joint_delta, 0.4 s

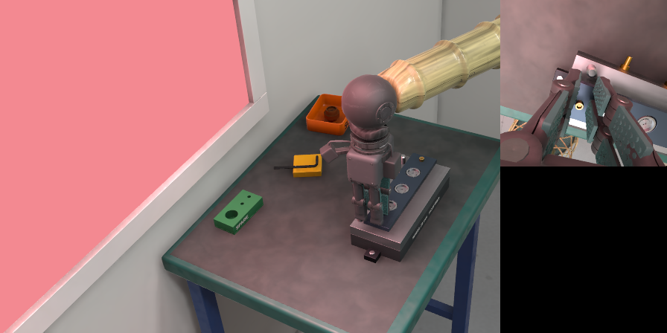R joints 108 20 86 96 107 91 -119, 696 94 889, 0 0 -100, 27 -96 0, 18. Torso joints 402. Camera 120 808 1746, 61 -48 -62, -69 -71 -13

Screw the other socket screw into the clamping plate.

R479494527501483519156484
